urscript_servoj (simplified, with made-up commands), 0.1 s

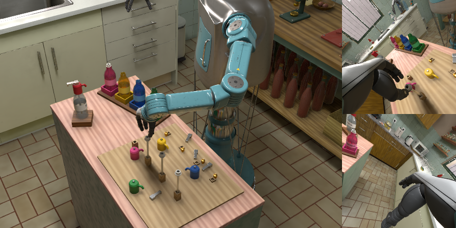R joints 26 122 -38 132 81 -30 40, 357 -426 1124, 0 0 -100, 100 0 0, 96, tips 15 -12 123, 21 106 124, 4 106 125. L joints 59 68 -47 68 111 -85 -75, 460 460 1058, 0 0 -100, -34 94 0, 30, tips 15 -24 124, 24 -69 125, 6 -70 125. Torso joints 397. Base. Camera 609 1622 2098, -16 -76 -63, -98 20 0
right: servoj([0.4550, 2.1375, -0.6603, 2.2994, 1.4106, -0.5180, 0.6913])
right: rq_move(0)
right: set_thumb([0.015, -0.012, 0.123])
right: set_index([0.021, 0.106, 0.124])
right: set_middle([0.004, 0.106, 0.125])
left: servoj([1.0331, 1.1885, -0.8274, 1.1950, 1.9320, -1.4777, -1.3091])
left: rq_move(174)
left: set_thumb([0.015, -0.024, 0.124])
left: set_index([0.024, -0.069, 0.125])
left: set_middle([0.006, -0.070, 0.125])
set_torso([0.397])
set_base([0.000, 0.000, 0.0000])

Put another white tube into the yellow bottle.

left: servoj([0.9950, 1.1784, -0.8288, 1.1815, 1.9329, -1.4446, -1.3386])
left: rq_move(175)
left: set_index([0.024, -0.070, 0.125])
set_base([0.000, 0.000, -0.0002])
